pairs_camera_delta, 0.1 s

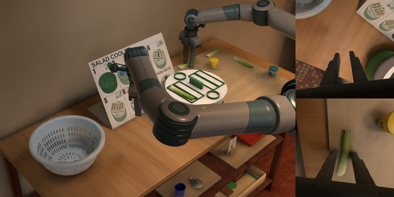R 214 -184 2204, -1 81 58, 56 49 -67, 39. L -32 41 1565, 2 67 74, 12 -74 67, 26. Base. Camera 1172, 2 -81 -59

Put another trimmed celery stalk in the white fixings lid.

R: position x=+0 y=+1 z=+1 rotation rx=+0.5 ry=-0.1 rz=+0.2 grip=-4 | L: position x=+0 y=+0 z=+0
